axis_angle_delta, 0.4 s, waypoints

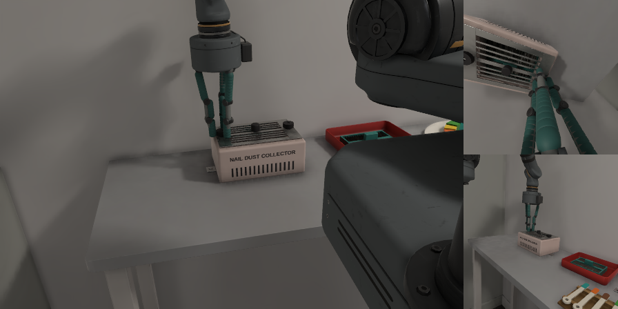R 587 246 97, 0 0 -100, -90 44 0, 22. Camera -187 321 417, 89 -11 -44, -15 -99 -5

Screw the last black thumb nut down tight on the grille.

position: 0.0 -0.1 0.1; rotation: -0.49 -0.13 -0.86 0.4; gripper: 3.5
